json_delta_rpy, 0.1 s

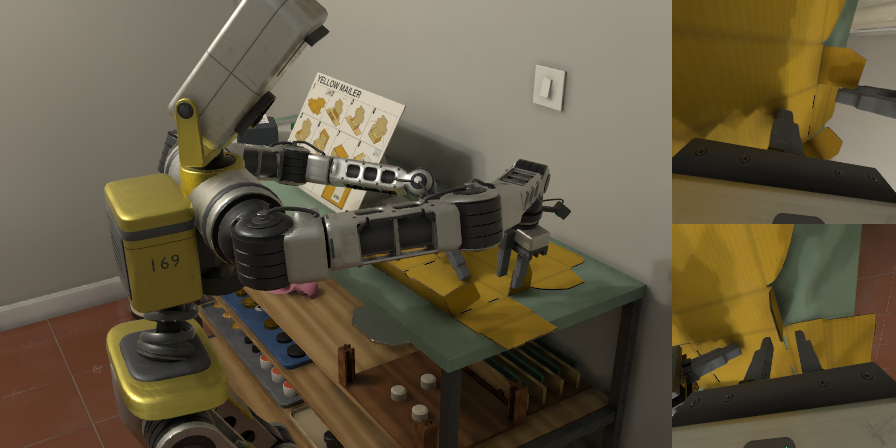R 569 -96 53, -1 14 -99, 12 -98 -14, 32. L 535 9 16, 6 -72 -69, -11 -69 72, 0. Base. Camera -252 -1132 751, 37 83 -41, 91 -42 -3

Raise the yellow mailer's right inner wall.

{"right": {"position": {"x": -0.4, "y": 0.1, "z": -0.4}}}
